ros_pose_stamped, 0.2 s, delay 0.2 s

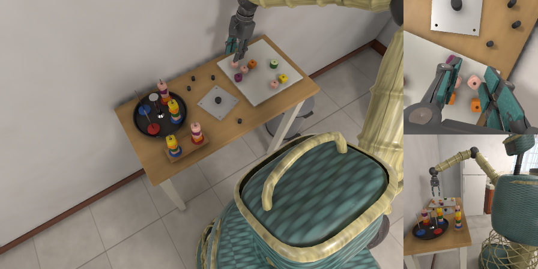R 767 -83 136, -10 19 -98, 88 47 0, 40. Base. Camera 50 148 905, 44 -3 -90, -19 -98 -6
pose: {position: {x: 0.7673, y: -0.0828, z: 0.1359}, orientation: {x: -0.514, y: -0.851, z: -0.057, w: 0.095}}
gripper: {position: 0.0403}
base: {forward: 0.0000, left: 0.0000, turn_left: 0.000}

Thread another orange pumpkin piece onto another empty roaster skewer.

pose: {position: {x: 0.7877, y: -0.1677, z: 0.0996}, orientation: {x: -0.498, y: -0.860, z: -0.052, w: 0.095}}
